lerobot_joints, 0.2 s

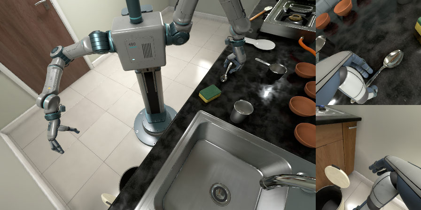R joints 131 112 43 115 54 52 -145, 493 -416 856, 20 40 -90, 89 -45 0, 93, tips 15 -10 122, 21 104 119, 4 105 123, -13 106 119, -29 101 98. L joints 166 7 -80 136 64 -43 -67, 180 487 922, -15 -32 -93, -72 -61 33, 29, tips 15 -25 122, 23 -70 123, 6 -68 122, -9 -31 78, -18 -32 70. Torso joints 759. Camera 821 68 1534, -58 -2 -81, 9 99 -9
{"right_j1.pos": 131.0, "right_j2.pos": 111.7, "right_j3.pos": 42.7, "right_j4.pos": 115.1, "right_j5.pos": 53.9, "right_j6.pos": 52.1, "right_j7.pos": -145.5, "right_grip.pos": 100, "right_thumb_x.pos": 15.1, "right_thumb_y.pos": -10.5, "right_thumb_z.pos": 121.9, "right_index_x.pos": 21.4, "right_index_y.pos": 103.7, "right_index_z.pos": 119.0, "right_middle_x.pos": 4.2, "right_middle_y.pos": 105.4, "right_middle_z.pos": 122.7, "right_ring_x.pos": -12.7, "right_ring_y.pos": 105.5, "right_ring_z.pos": 119.3, "right_little_x.pos": -28.6, "right_little_y.pos": 101.4, "right_little_z.pos": 98.2, "left_j1.pos": 166.1, "left_j2.pos": 6.7, "left_j3.pos": -80.3, "left_j4.pos": 135.9, "left_j5.pos": 64.4, "left_j6.pos": -43.2, "left_j7.pos": -67.4, "left_grip.pos": 31, "left_thumb_x.pos": 14.9, "left_thumb_y.pos": -25.1, "left_thumb_z.pos": 122.0, "left_index_x.pos": 23.4, "left_index_y.pos": -70.4, "left_index_z.pos": 122.7, "left_middle_x.pos": 6.4, "left_middle_y.pos": -68.1, "left_middle_z.pos": 122.1, "left_ring_x.pos": -9.0, "left_ring_y.pos": -31.2, "left_ring_z.pos": 78.1, "left_little_x.pos": -18.0, "left_little_y.pos": -32.5, "left_little_z.pos": 69.7, "t1.pos": 759.0}

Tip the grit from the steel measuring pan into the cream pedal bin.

{"right_j1.pos": 131.0, "right_j2.pos": 111.7, "right_j3.pos": 42.8, "right_j4.pos": 115.2, "right_j5.pos": 53.8, "right_j6.pos": 52.2, "right_j7.pos": -145.5, "right_grip.pos": 100, "right_thumb_x.pos": 15.1, "right_thumb_y.pos": -11.1, "right_thumb_z.pos": 121.6, "right_index_x.pos": 21.3, "right_index_y.pos": 103.7, "right_index_z.pos": 119.1, "right_middle_x.pos": 4.2, "right_middle_y.pos": 105.4, "right_middle_z.pos": 122.7, "right_ring_x.pos": -12.7, "right_ring_y.pos": 105.4, "right_ring_z.pos": 118.9, "right_little_x.pos": -28.8, "right_little_y.pos": 101.3, "right_little_z.pos": 98.7, "left_j1.pos": 164.4, "left_j2.pos": 6.3, "left_j3.pos": -80.5, "left_j4.pos": 135.7, "left_j5.pos": 66.4, "left_j6.pos": -45.0, "left_j7.pos": -67.8, "left_grip.pos": 35, "left_thumb_x.pos": 14.8, "left_thumb_y.pos": -25.4, "left_thumb_z.pos": 122.0, "left_index_x.pos": 23.3, "left_index_y.pos": -71.3, "left_index_z.pos": 123.0, "left_middle_x.pos": 6.3, "left_middle_y.pos": -74.7, "left_middle_z.pos": 123.7, "left_ring_x.pos": -9.2, "left_ring_y.pos": -31.1, "left_ring_z.pos": 77.6, "left_little_x.pos": -17.4, "left_little_y.pos": -32.8, "left_little_z.pos": 70.4, "t1.pos": 758.7}
